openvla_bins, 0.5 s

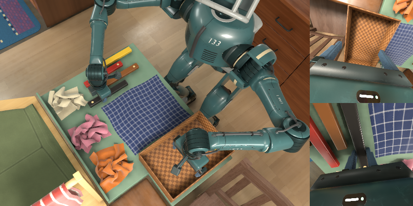R -234 -28 1325, -4 42 91, 60 74 -31, 29. L 110 195 1026, -4 42 91, -61 -73 31, 110. Base. Camera 1212, 4 -42 -91

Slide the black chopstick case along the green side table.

129 128 126 129 129 128 53 128 128 128 128 128 128 255 128 128 128
